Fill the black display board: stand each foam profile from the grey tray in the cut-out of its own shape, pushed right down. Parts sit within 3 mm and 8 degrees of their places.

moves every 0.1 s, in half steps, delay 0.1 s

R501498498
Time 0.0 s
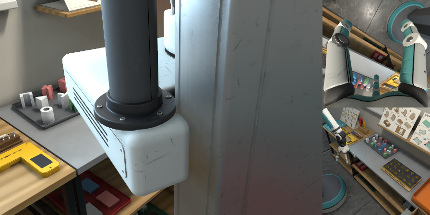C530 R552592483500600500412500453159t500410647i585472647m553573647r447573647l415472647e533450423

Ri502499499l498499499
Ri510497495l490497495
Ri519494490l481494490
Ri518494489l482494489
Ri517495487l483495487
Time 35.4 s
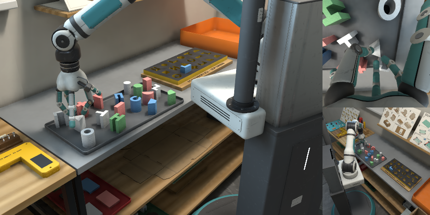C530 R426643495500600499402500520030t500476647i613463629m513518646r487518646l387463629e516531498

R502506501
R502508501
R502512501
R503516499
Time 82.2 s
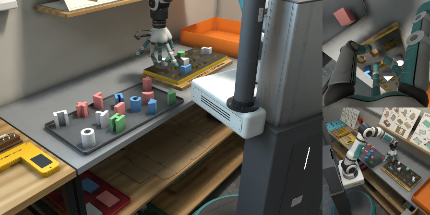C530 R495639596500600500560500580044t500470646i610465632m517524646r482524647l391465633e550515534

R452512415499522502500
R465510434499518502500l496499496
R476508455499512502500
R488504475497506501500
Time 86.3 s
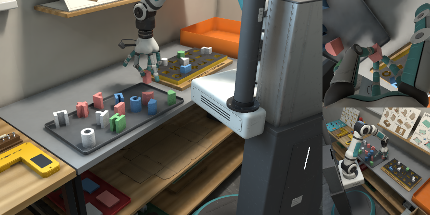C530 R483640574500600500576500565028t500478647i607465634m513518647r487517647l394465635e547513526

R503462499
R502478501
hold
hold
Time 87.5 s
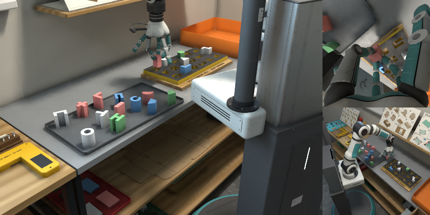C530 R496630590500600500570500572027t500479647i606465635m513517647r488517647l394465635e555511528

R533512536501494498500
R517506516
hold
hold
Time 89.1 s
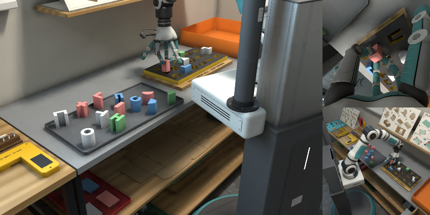C530 R504641601503598482565512575026t500479647i606465635m511517646r488517646l394465635e550521545

R502502505
R504502502
R503504499
R503504495509500500500
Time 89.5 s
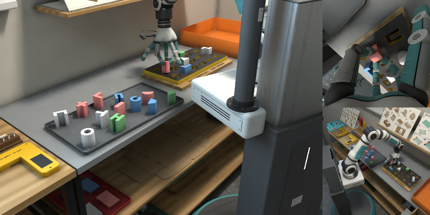C530 R504642602503598482565512575026t500479647i606465635m511517647r487517647l394465635e550522546

R502506488518500501500
R502508483521500502500
R502512483521500502500m500498499r502499499
R503514490518500501500
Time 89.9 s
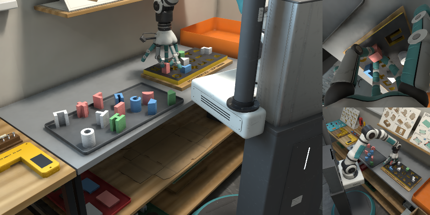C530 R504644600502600494565503576026t500479647i606465635m511517647r487516647l394465635e551518540

R503512495
hold
R503500499502500501500
hold
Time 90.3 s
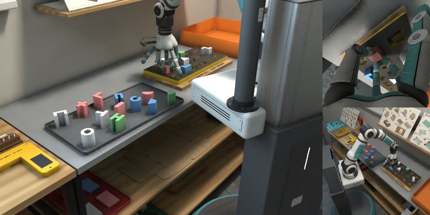C530 R504647600501600500565499576026t500479647i606465635m511517646r488517647l394465635e551517539

hold
Rm500499500r500498499l498500498
Rt500501500m500499500r500499500l499500499
Rt500499500m500501500r500501500l499500500
Rr500501500
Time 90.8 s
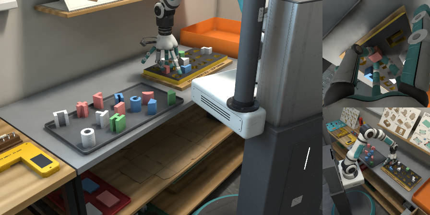C530 R504647600501600501565499576026t500478647i606465635m511517646r488517647l396466637e551517539

Rt500499500m501501500r499501500
Rt500499500r499501500l499499500
Rt500496500m503503500r498503500
Rt500493500i502499498m505505500r495505500l498499498
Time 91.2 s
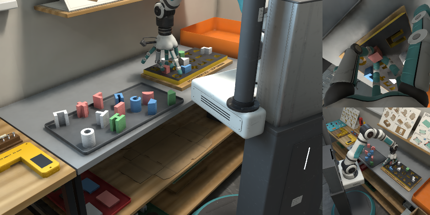C530 R504647600501600501565499576030t500476647i606465635m512518646r487519647l394465635e551517539

Rt500491500i504499496m506508500r494507500l496499496
Rt500492500i505499496m506507501r494507500l496499496
Rt500496500i505499496l496499497
hold
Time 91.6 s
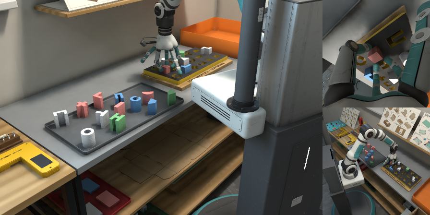C530 R504647600501600501565499576050t500467647i611464630m519526647r481526647l394465635e551517539

R503496499m501501500
R503484499l496499497
R502468496l496499496
R496452486500498500500l496499496
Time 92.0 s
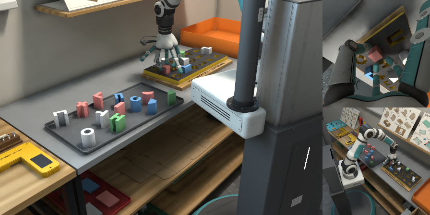C530 R504643599501600501565498576052t500466647i612464630m520527647r480527647l390464632e552516537

R489446469
R476454439500496500500
R464468410500494500500
R455482394498494499500
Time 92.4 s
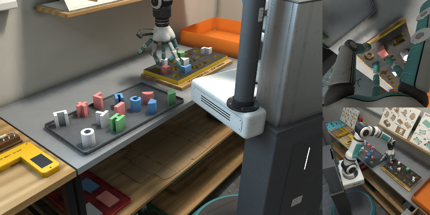C530 R499635589501600501563498577052t500466647i612464630m520527647r480528647l387464629e554512530

R453492389497494501500
R453498384499494502500
R453498384499494502500
R453498384497494501500
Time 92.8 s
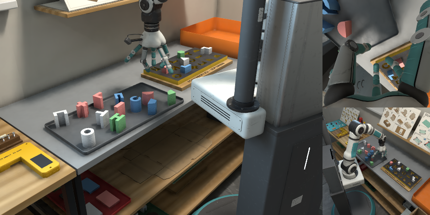C530 R488633561501600502559498581052t500466647i612464630m520527647r480528647l387463629e555508517

R451500385497494501500
R451500385499492502500
R451498385499492502500
R453502384497494501500
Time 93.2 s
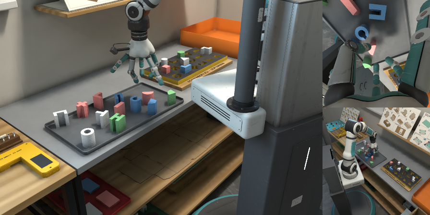C530 R477633536501600502554498584052t500466647i612464630m520527647r480528647l387463629e552507509

R452506386497494501500
R452514386496494503500
R453522389496494503500
R457528402499494502500
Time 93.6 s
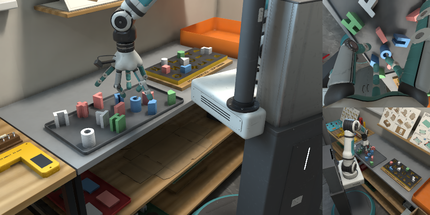C530 R468636513501600501551499586052t500466647i612464630m520527647r480528647l387463629e548509504

R465530418499494502500
R475524441
R485516465497498501500
R493508483
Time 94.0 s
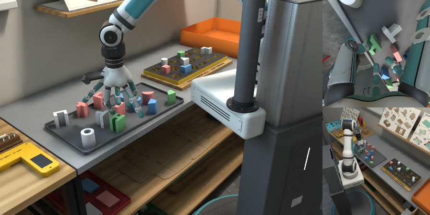C530 R461642497500600501548499588052t500466647i612464630m520527647r480527647l387463629e539512499

hold
hold
hold
R502506501t500498500m501502500r499501500
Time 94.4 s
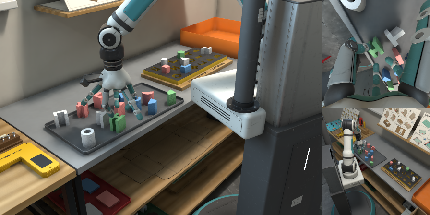C530 R460642496500600500548500588052t500466647i612464630m520527647r480528647l387463629e538513498

R502514501
R501524498
R501528498
R503524499
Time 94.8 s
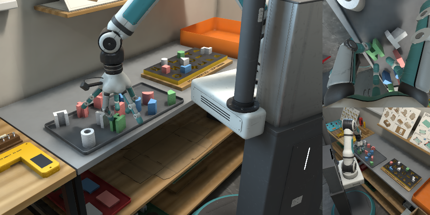C530 R460647495500600500548500588055t500465647i612464630m521529647r479528647l387463629e535515498

R502516501
R502508501
hold
R503498499
